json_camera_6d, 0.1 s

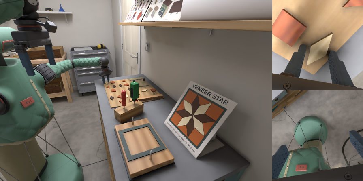R -345 -89 485, -1 89 45, -2 45 -89, 110. L -302 -87 1331, 0 89 45, -73 31 -61, 41. Camera 553, 0 -89 -45
{"right": {"position": [-0.345, -0.089, 0.485], "rotation": [1.000, 0.014, -0.017, -0.021, 0.453, -0.891], "gripper": 0.110}, "left": {"position": [-0.302, -0.087, 1.331], "rotation": [0.686, 0.332, -0.647, -0.727, 0.309, -0.613], "gripper": 0.041}}

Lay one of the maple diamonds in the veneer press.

{"right": {"position": [-0.345, -0.089, 0.485], "rotation": [1.000, 0.013, -0.017, -0.021, 0.453, -0.891], "gripper": 0.110}, "left": {"position": [-0.303, -0.087, 1.331], "rotation": [0.687, 0.332, -0.647, -0.727, 0.310, -0.613], "gripper": 0.001}}
